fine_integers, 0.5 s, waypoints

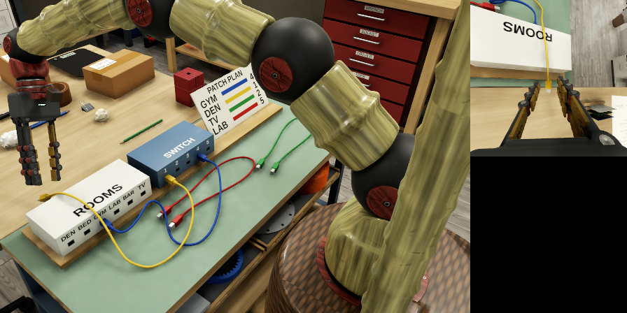R 706 196 96, -39 35 -85, -3 92 39, 40. Base. Camera -49 496 670, 48 -64 -60, -79 -61 0
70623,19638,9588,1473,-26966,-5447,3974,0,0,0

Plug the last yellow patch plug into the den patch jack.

70849,19130,8334,635,-24925,-7214,2871,-2,0,2
